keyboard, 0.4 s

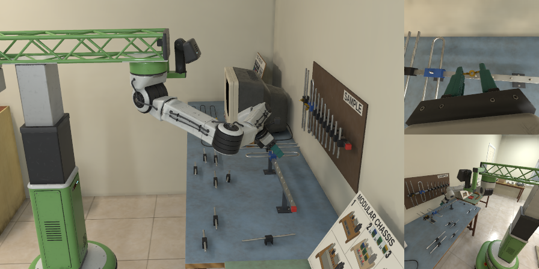R 319 793 1815, 61 78 15, 24 0 -97, 35. Base. Camera 978, -1 36 93, 100 2 0

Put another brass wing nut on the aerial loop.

> a18 f3 w87 x10
